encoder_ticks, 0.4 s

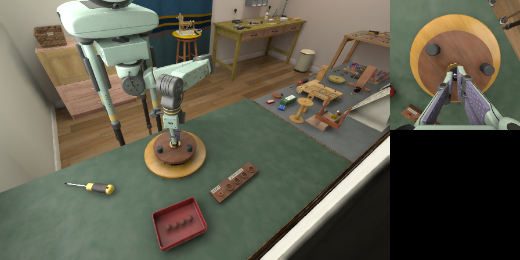R joints -66 101 73 123 71 98 70, 605 15 92, 0 0 -100, -76 65 0, 8. Torso joints 599. Base. Camera 1083 -218 619, -61 43 -67, 56 83 2
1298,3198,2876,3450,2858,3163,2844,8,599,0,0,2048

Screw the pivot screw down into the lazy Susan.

1300,3184,2872,3454,2868,3172,3424,8,599,0,0,2048
